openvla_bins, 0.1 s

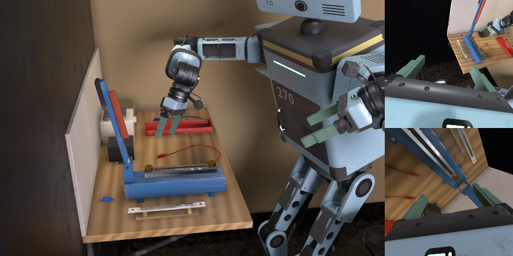R -90 16 1371, -33 92 20, -32 9 -94, 110. L 253 3 867, -76 43 49, 34 -37 86, 110. Base. Camera 811, -1 -90 -44

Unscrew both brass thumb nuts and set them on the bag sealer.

128 128 128 128 128 128 255 125 130 130 126 130 130 255 128 128 128
